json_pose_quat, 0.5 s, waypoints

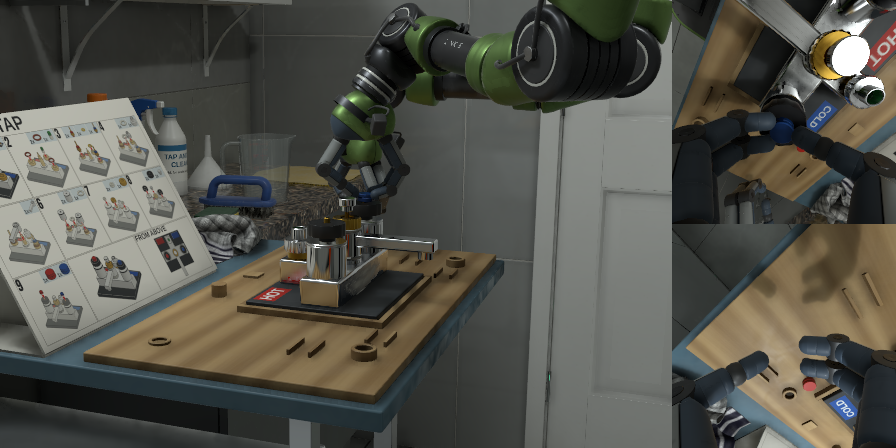R 549 -252 74, 0 0 -100, -83 56 0, 26, tips 0 -22 129, 12 21 130, -12 21 130. L 479 -77 135, -2 0 -100, 87 50 -1, 13, tips 0 15 129, 12 -16 131, -12 -15 131. Base. Camera 52 1174 379, 34 -92 -21, -94 -35 0
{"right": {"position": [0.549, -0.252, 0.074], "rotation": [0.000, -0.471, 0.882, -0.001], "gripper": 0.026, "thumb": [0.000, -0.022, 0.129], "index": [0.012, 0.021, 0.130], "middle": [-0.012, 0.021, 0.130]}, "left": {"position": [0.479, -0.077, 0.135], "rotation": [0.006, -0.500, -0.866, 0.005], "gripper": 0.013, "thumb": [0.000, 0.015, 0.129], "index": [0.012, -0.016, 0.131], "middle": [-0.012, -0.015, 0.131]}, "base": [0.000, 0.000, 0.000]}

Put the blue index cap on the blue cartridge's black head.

{"right": {"position": [0.548, -0.252, 0.074]}, "left": {"position": [0.480, -0.077, 0.134], "rotation": [0.007, -0.504, -0.864, 0.005], "gripper": 0.017, "thumb": [0.000, 0.018, 0.129], "index": [0.012, -0.018, 0.131], "middle": [-0.012, -0.017, 0.131]}}
